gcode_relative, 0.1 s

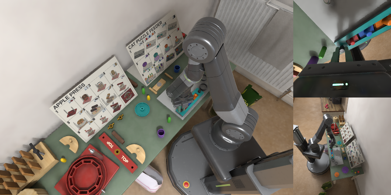R 292 122 62, -20 2 -98, -11 -99 0, 16. Base. Camera -38 448 1068, 43 -15 -89, -39 -92 -3

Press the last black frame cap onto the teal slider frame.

G91 G1 X0.0 Y-0.1 Z-2.9 A0.0 B0.0 C0.0 S0.0
